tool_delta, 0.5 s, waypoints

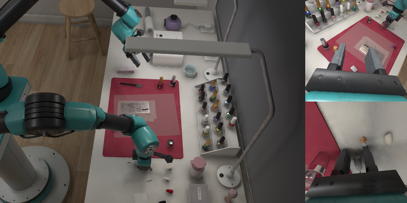R 30 1122 512, 0 100 -1, -4 -1 -100, 32. L 11 964 954, 55 37 -75, -81 0 -59, 48. Camera 1136, 5 80 60, 100 -6 0

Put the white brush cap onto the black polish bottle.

R500500500500500500468 L500500500
